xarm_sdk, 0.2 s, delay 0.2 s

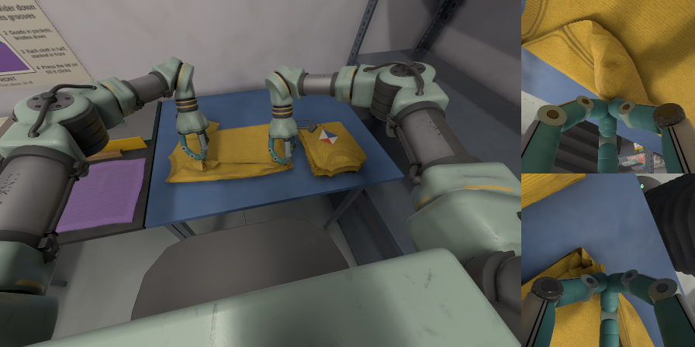R 481 -175 49, -44 0 -90, -46 86 22, 0, tips 0 -8 143, 5 3 142, -7 5 142. L 539 95 70, -41 -1 -91, 81 -47 -36, 0, tips 0 8 143, 6 -4 143, -4 -3 142. Base. Head -12 54. Camera 99 -15 551, 57 -12 -82, -20 -98 0
right.set_servo_cartesian([480.8, -174.5, 49.3, 166.3, -22.1, -146.9])
right.set_gripper_position(0)
right.move_thumb(0.0, -8.1, 143.0)
right.move_index(5.1, 3.0, 141.9)
right.move_middle(-6.8, 5.4, 142.5)
left.set_servo_cartesian([538.9, 94.6, 69.6, -158.5, 11.4, 64.3])
left.set_gripper_position(0)
left.move_thumb(0.0, 8.5, 143.1)
left.move_index(6.1, -4.4, 142.7)
left.move_middle(-4.5, -3.0, 142.0)
base.move(0.0, 0.0, 0.0)
head.move(-11.6, 54.4)

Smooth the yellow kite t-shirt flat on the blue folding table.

right.set_servo_cartesian([488.7, -174.8, 38.2, 166.0, -22.8, -146.8])
right.set_gripper_position(88)
right.move_thumb(0.0, 9.8, 131.5)
right.move_index(-15.9, -8.9, 124.4)
right.move_middle(16.0, -8.7, 124.1)
left.set_servo_cartesian([554.0, 93.5, 45.8, -156.7, 12.1, 64.6])
left.set_gripper_position(103)
left.move_thumb(0.0, -10.0, 131.3)
left.move_index(-16.8, 9.7, 123.5)
left.move_middle(17.5, 10.0, 123.8)
base.move(0.0, -0.1, 0.0)
head.move(-11.7, 54.4)
